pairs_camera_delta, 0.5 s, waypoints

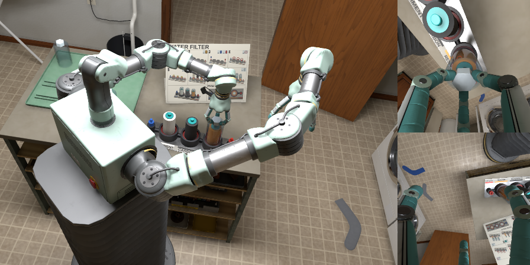R 331 -66 1235, -9 62 78, -67 -61 41, 142, tips 0 -82 147, 71 41 147, -71 41 147. L 78 -55 1513, -10 62 77, 15 -76 63, 30, tips 0 24 146, 20 -11 146, -20 -12 146. Base. Camera 1321, 9 -62 -78

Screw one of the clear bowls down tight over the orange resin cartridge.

R: position x=+0 y=+0 z=+0 | L: position x=+0 y=+0 z=+1 rotation rx=-7.0 ry=+44.8 rz=+55.3 grip=-15 thumb thumb_x=+0 thumb_y=-12 thumb_z=-5 index index_x=-14 index_y=+9 index_z=-7 middle middle_x=+15 middle_y=+9 middle_z=-7 | base forward=+0 left=+0 turn_left=+0.0
